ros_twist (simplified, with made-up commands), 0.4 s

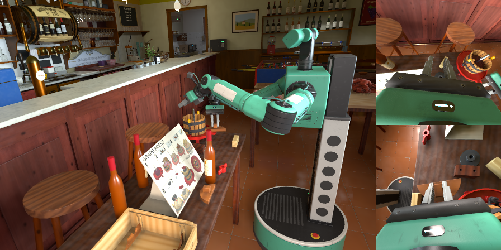R 525 167 154, -16 55 -82, 96 27 -1, 22. L 630 394 343, 79 -21 -57, -26 -97 1, 28. Base. Camera 159 1475 665, 36 -87 -35, -93 -36 -6

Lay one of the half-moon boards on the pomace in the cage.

right_twist: {linear: {x: 0.046, y: -0.028, z: 0.078}, angular: {x: -0.01, y: 0.01, z: -0.70}}
right_gripper: {position: 0.000}
left_twist: {linear: {x: 0.000, y: 0.000, z: 0.000}, angular: {x: 0.00, y: 0.00, z: 0.00}}
left_gripper: {position: 0.028}
cmd_vel: {linear: {x: 0.000, y: 0.000}, angular: {z: 0.000}}
